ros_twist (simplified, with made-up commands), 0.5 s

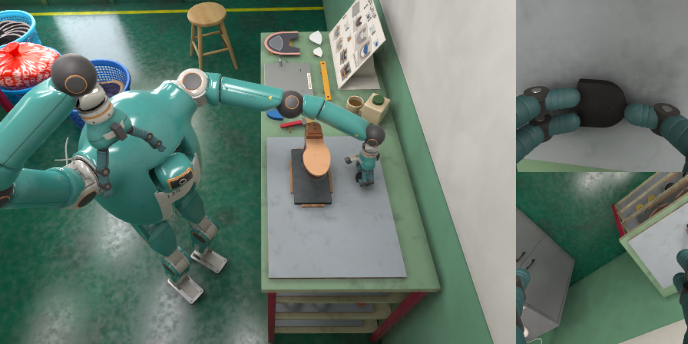R 256 -178 572, 20 1 -98, 0 100 1, 126, tips 0 -75 146, 12 74 147, -12 74 147. L 590 482 21, 2 -1 -100, -66 75 -2, 35, tips 0 27 129, 12 -25 130, -12 -25 130. Base. Camera 771 -411 1225, -35 46 -81, 82 58 -2

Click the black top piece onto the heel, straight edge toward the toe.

right_twist: {linear: {x: 0.000, y: 0.000, z: 0.000}, angular: {x: 0.00, y: 0.00, z: 0.00}}
right_gripper: {position: 0.126}
right_thumb: {thumb_x: 0.000, thumb_y: 0.000, thumb_z: 0.000}
right_index: {index_x: 0.000, index_y: 0.000, index_z: 0.000}
right_middle: {middle_x: 0.000, middle_y: 0.000, middle_z: 0.000}
left_twist: {linear: {x: -0.022, y: -0.008, z: 0.158}, angular: {x: 0.00, y: 0.00, z: -0.05}}
left_gripper: {position: 0.020}
left_thumb: {thumb_x: 0.000, thumb_y: -0.009, thumb_z: -0.002}
left_index: {index_x: 0.000, index_y: 0.006, index_z: -0.001}
left_middle: {middle_x: 0.000, middle_y: 0.006, middle_z: -0.001}
cmd_vel: {linear: {x: 0.000, y: 0.000}, angular: {z: 0.000}}
